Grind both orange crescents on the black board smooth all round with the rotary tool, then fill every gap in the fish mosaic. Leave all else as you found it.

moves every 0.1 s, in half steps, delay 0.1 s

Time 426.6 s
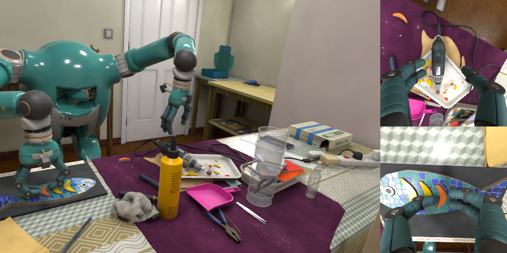C519 R414609404500600500424500435020t500479631i512516631m488516631e346562431 L495578473497598519558486580069t500544645i512457647m488458647e489511536

R516480528501440502500t500502499m500502500
R523486539501420502500
R527490544498410501500
R528492547498408501500e513490502
R526494546501408502500e516488503
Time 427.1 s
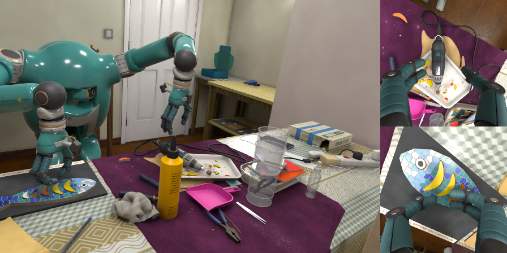C519 R419605412500600500471500404021t500480630i512518631m488518631e348560431 L495578473497598519558486580069t500544645i512457647m488458647e489511536

R526494546501408502500
R528496546500408500500
R528496546500406500500
R528496546500406500500
R526496546498406501500
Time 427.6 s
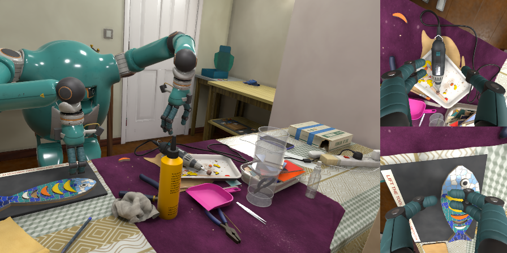C519 R427604425500600500561500421021t500480630i512518631m488518631e353558432 L495578473497598519558486580069t500544645i512457647m488458647e489511536

R526498546499408503500
R525500544499408503500e525490506
R528500546500406500500e528490508
R528502546500406500500e524494509
R528502546500408500500
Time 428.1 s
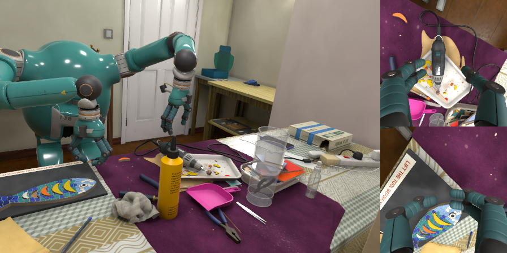C519 R434603437500600500600500495021t500480630i512518631m488518631e360557434 L495578473497598519558486580069t500544645i512457647m488458647e489511536

R526506546499406503500
R525506544498408501500
R525506544498408501500
R528506546500406500500
R528508546501406502500
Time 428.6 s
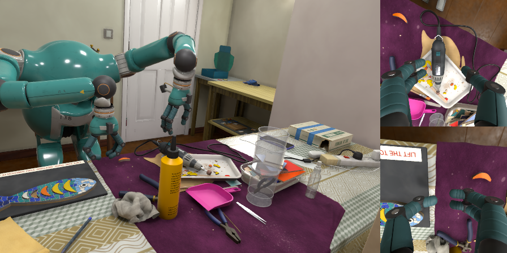C519 R441605450500600500569500573021t500480630i512518631m488518631e368556437 L495578473497598519558486580069t500544645i512457647m488458647e489511536

R528510546499406503500
R526510546498408501500e531490517
R526508546500406500500
R525510544500408500500
R524510540498418501500
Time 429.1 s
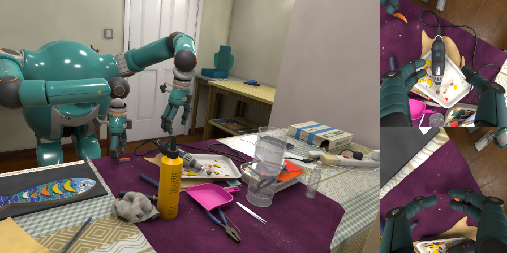C519 R448607462500600500488500599021t500480630i512518631m488518631e376555442 L495578473497598519558486580069t500544645i512457647m488458647e489511536

R519506532498436501500
R513504519500458500500
hold
hold
R498500501500500500500
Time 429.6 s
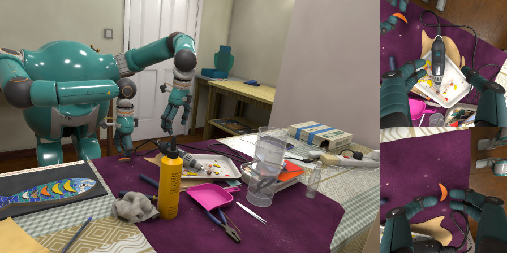C519 R452609468500600500449500586021t500480630i512518631m488518631e381555446 L495578473497598519558486580069t500544645i512457647m488458647e489511536

hold
R500508500
R499520498
R499528498
R499524498
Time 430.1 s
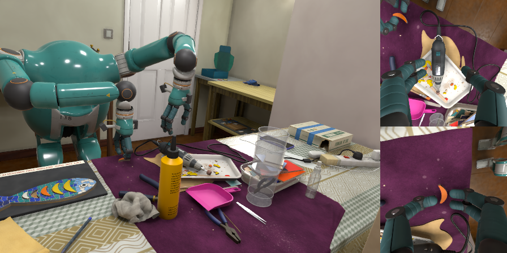C519 R452612468500600500449500586021t500480630i512518631m488518631e381557446 L495578473497598519558486580069t500544645i512457647m488458647e489511536

R500514500
R500506500
hold
Rt500505500i500496500m500496500
Rt500506500i500495500m500495500
Ri500495500m500495500
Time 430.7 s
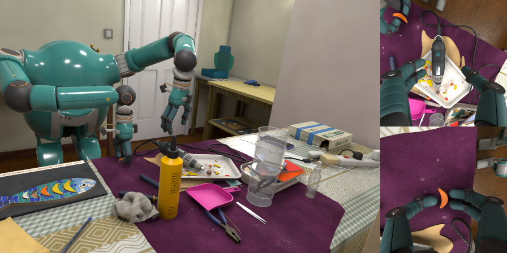C519 R452614468500600500449500586019t500481630i512518631m488517631e381559446 L495578473497598519558486580069t500544645i512457647m488458647e489511536

Rt500504500i500495500m500495500
Rt500503500i500495500m500495500
Rt500503500i500495500m500495500
Rt500504500i500495500m500495500
Rt500499499i500497499m500500499
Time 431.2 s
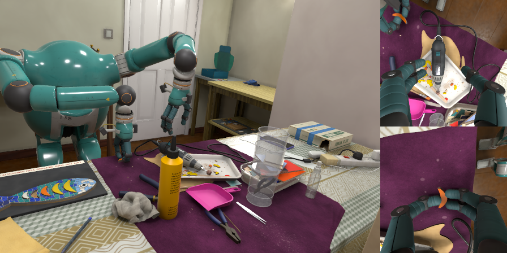C519 R452614468500600500449500586006t500488630i512510631m488510631e381559446 L495578473497598519558486580069t500544645i512457647m488458647e489511536

R500502500t500502498i500498498m500498498
Rt500503497i500497498m500497498
hold
hold
R500496500
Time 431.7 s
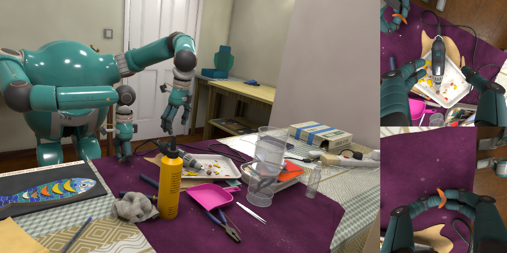C519 R452614468500600500449500586005t500488629i512509631m488510631e381559446 L495578473497598519558486580069t500544645i512457647m488458647e489511536

R500490500
R499480498500506500500
R495476491500518500500
R486480477502544499500
R477486463502570499500
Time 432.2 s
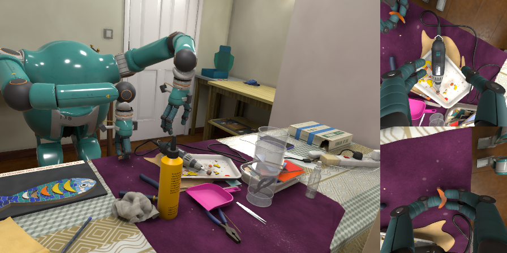C519 R451611467500600500454500589005t500488629i512509631m488510631e380557446 L495578473497598519558486580069t500544645i512457647m488458647e489511536

R473488456502586499500e467494477
R472488453500590500500
R470488453500590500500
R470490455502590499500
R472490454502592499500
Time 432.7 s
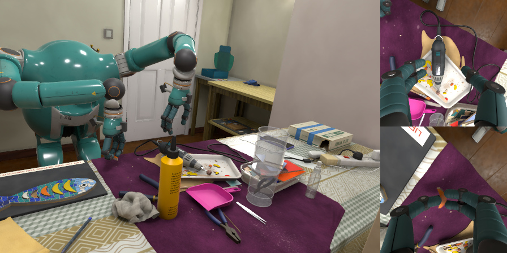C519 R444607456500600500528500596005t500488629i512509631m488510631e372556440 L495578473497598519558486580069t500544645i512457647m488458647e489511536

R472492453500592500500
R472492453500590500500
R472492454500590500500e465496484
R470494455502590499500
R472494454500590500500
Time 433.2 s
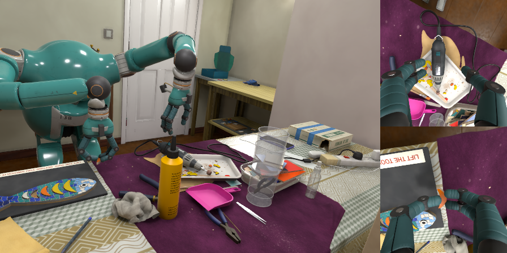C519 R437605444500600500586500550005t500488629i512509631m488510631e363557436 L495578473497598519558486580069t500544645i512457647m488458647e489511536

R472496454500590500500
R472498454499590498500
R470500453501592497500
R470500455502590499500e472498491
R472500454500590500500
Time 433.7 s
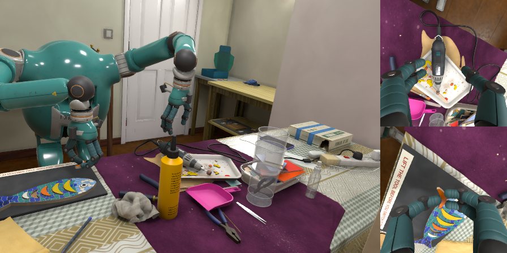C519 R428604431500600500592500461005t500488629i512509631m488510631e355558433 L495578473497598519558486580069t500544645i512457647m488458647e489511536

R472500454500590500500
R472502453501592497500t500503499i500497497m500496497
R472504453501592497500
R472504454500590500500
R470504455500590500500e480500496
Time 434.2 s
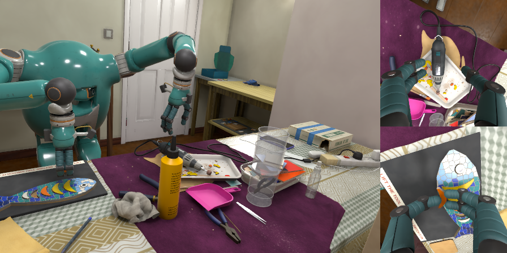C519 R421604418500600500532500405005t500487630i512509630m488509631e349559431 L495578473497598519558486580069t500544645i512457647m488458647e489511536

R472504454500590500500e480498496
R470506455500590500500e482502497
R472508454499592498500e487508498
R472506454499588498500e485504499
R477506463500572500500e489502499
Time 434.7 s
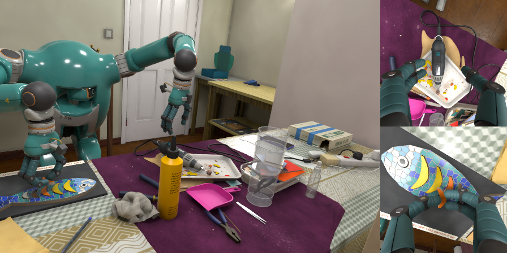C519 R413606406500600500450500413005t500487630i512509630m488509631e344560430 L495578473497598519558486580069t500544645i512457647m488458647e489511536

R483504474500550500500e493500498
R492502488500526500500
R499500496
hold
R500500500500500500500
